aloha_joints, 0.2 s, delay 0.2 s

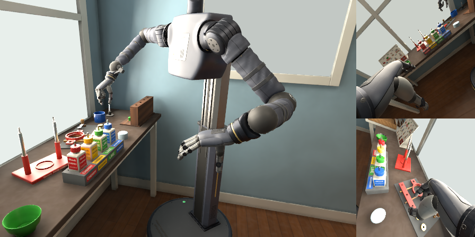R joints 73 97 -113 115 81 -16 8, 368 -403 996, -5 19 -98, 98 21 0, 20, tips 15 23 124, 15 71 125, 6 43 74, -10 40 66, -22 39 60. L joints -36 33 46 109 97 -81 -73, 290 431 1015, 18 -19 -96, -65 72 -26, 96, tips 15 12 123, 21 -106 124, 4 -106 125, -13 -107 122, -28 -104 102. Torso joints 874. Base. Camera 667 908 1362, -49 -81 -33, -86 51 4
[-0.626, 0.570, 0.806, 1.899, 1.686, -1.406, -1.266, 1.00, 0.015, 0.012, 0.123, 0.021, -0.106, 0.124, 0.004, -0.106, 0.125, -0.013, -0.107, 0.122, -0.028, -0.104, 0.102, 1.277, 1.700, -1.973, 2.009, 1.419, -0.272, 0.132, 0.21, 0.015, 0.023, 0.124, 0.015, 0.071, 0.125, 0.006, 0.043, 0.074, -0.010, 0.040, 0.066, -0.022, 0.039, 0.060, 0.874, 0.000, 0.000, 0.000]

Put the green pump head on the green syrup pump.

[-0.628, 0.571, 0.807, 1.902, 1.687, -1.405, -1.264, 1.00, 0.015, 0.012, 0.123, 0.021, -0.106, 0.124, 0.004, -0.106, 0.125, -0.013, -0.107, 0.122, -0.028, -0.104, 0.102, 1.304, 1.721, -2.018, 1.880, 2.157, -0.371, -0.760, 0.21, 0.015, 0.022, 0.124, 0.015, 0.071, 0.125, 0.006, 0.043, 0.074, -0.010, 0.040, 0.065, -0.021, 0.040, 0.059, 0.873, 0.000, 0.000, 0.000]
